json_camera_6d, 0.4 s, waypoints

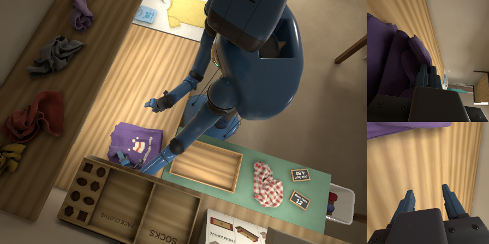R -216 -98 1338, -57 8 82, -79 -35 -51, 56. L -400 195 1268, -56 -65 52, 5 -65 -76, 6. Base. Camera 1398, 0 -27 -96
{"right": {"position": [-0.216, -0.098, 1.338], "rotation": [-0.243, 0.935, -0.259, -0.785, -0.346, -0.514], "gripper": 0.056}, "left": {"position": [-0.400, 0.195, 1.268], "rotation": [-0.830, 0.398, -0.391, 0.046, -0.650, -0.759], "gripper": 0.006}, "base": [0.000, 0.000, 0.000]}

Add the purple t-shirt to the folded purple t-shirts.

{"right": {"position": [-0.216, -0.098, 1.338], "rotation": [-0.243, 0.935, -0.259, -0.785, -0.346, -0.514], "gripper": 0.056}, "left": {"position": [-0.400, 0.202, 1.281], "rotation": [-0.833, 0.426, -0.353, 0.038, -0.592, -0.805], "gripper": 0.005}, "base": [0.000, 0.000, 0.000]}
